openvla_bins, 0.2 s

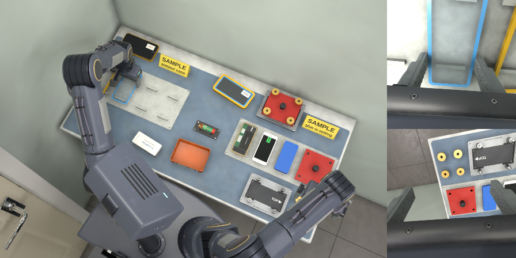R 361 223 1344, 2 35 94, -87 -47 19, 110. L -247 -186 1758, 2 35 94, -91 -39 16, 67. Base. Camera 1603, -2 -34 -94

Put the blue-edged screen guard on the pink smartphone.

128 128 128 128 128 128 255 128 126 123 128 128 128 152 128 128 128
